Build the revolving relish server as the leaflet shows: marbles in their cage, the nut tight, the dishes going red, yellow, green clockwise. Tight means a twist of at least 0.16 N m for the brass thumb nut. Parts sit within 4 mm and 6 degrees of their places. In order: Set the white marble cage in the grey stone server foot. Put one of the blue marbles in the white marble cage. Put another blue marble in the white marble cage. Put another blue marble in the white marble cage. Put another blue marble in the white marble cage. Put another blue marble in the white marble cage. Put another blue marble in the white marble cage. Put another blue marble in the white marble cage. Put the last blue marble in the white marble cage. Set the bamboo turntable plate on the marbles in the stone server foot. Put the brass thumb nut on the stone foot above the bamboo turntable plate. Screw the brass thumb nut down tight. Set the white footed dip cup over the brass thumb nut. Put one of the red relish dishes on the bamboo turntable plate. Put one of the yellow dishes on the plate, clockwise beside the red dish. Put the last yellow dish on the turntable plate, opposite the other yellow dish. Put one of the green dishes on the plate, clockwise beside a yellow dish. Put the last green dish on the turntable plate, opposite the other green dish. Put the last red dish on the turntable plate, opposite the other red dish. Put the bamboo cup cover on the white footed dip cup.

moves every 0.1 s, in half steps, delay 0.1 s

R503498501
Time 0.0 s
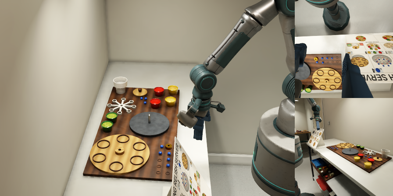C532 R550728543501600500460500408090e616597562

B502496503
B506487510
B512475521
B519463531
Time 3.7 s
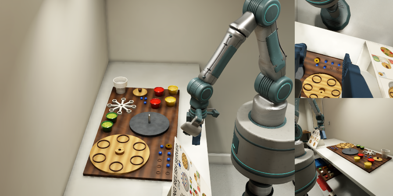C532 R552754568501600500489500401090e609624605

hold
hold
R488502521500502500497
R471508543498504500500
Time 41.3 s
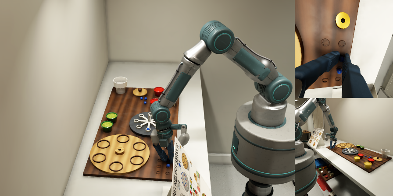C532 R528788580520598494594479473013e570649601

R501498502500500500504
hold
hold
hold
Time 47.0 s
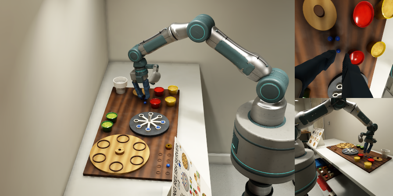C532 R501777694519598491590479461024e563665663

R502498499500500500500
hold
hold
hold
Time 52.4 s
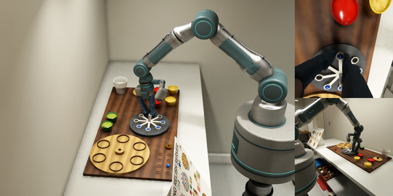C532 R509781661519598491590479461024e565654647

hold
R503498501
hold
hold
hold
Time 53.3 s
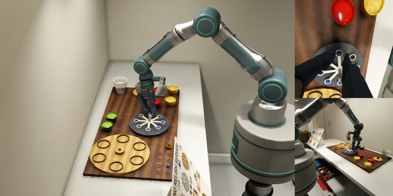C532 R509775660519598491590479461024e567652646

R518446408502488499500
R524464395502486499500
R525482389499486498500
R526490389498488501500
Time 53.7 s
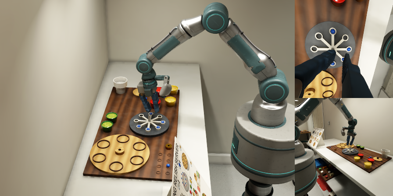C532 R513765641520598494593479469024e573643636

R526496389498488501500
R525496388500486500500
R525498387499486498500
R524498388497486499500
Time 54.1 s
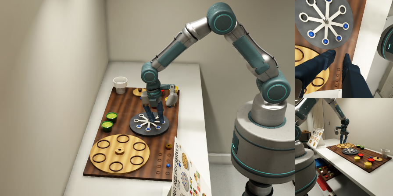C532 R518765618520598496595480478024e577639624

R525498389498486501500
R526498390498486501500
R526500389498486501500
R525506389498488499500
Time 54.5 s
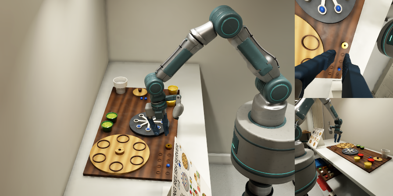C532 R523765595520598498597479488024e579638613

R522518393498488498500
R522532402498488500500
R518546428498490500500
R514550456
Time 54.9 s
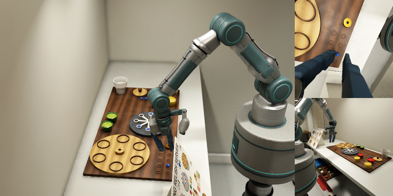C532 R527770574521598500598479496024e579641601

R506540481498498500500
R501522496
hold
hold
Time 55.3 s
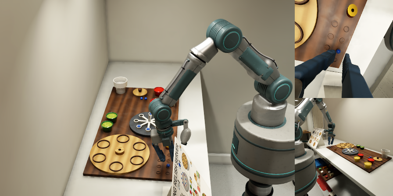C532 R528777570521598500598479498024e576646596

hold
R502498502
hold
R502498504
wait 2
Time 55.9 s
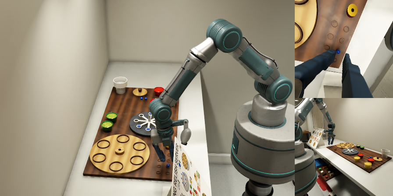C532 R528777570521598500598479498024e575646596

hold
R500518504
R501538506
R501548506
R500540504
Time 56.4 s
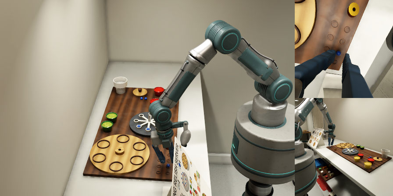C532 R528781570521598500598479498024e573648596

R502528502
R502518502
R502508502
hold
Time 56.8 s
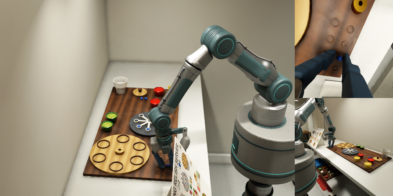C532 R527788571521598500598479498024e570652594

hold
R502502502500500500486
R500502502
hold
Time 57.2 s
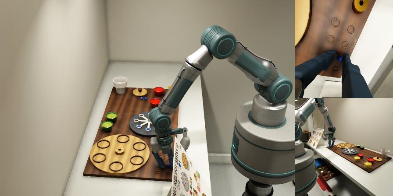C532 R527788571520598499598480498022e570652594

R500500502
R502500502500500498495
R502500502500500500495
hold
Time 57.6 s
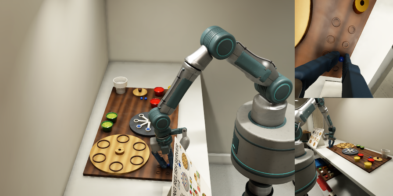C532 R527788571521598499598479498013e570652595

hold
R499480510
R492460521
R481450547500502500500
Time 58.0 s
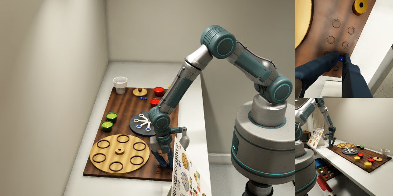C532 R527786572521598500598479498013e570651595

R470458570500504500500
R460472589500506498500
R456482597
R455488597500504500500
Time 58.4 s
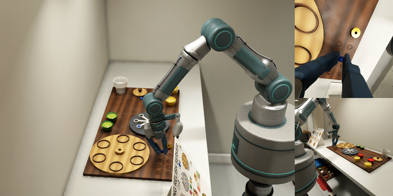C532 R520779586521598498598479495013e571648604

R456488598502504502500
R457488598502506502500
R458490596
R457492597500504500500
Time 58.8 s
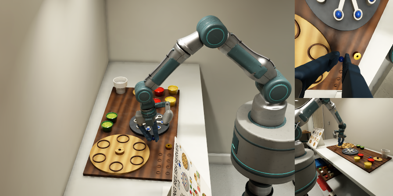C532 R510777606521598497597479492013e567649614

R457492598500504500500
R456490598502506502500
R457490597502504502500
R457490595502504502500
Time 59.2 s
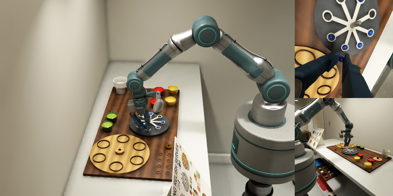C532 R501776626521598497597479489013e563653625

R458494596500504500500
R462506587500504500500
R470520571500504502500
R482526542502502501500
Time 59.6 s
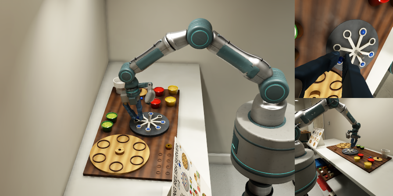C532 R492776644521598495597478487013e558660635

R494526516
R501516502
hold
hold
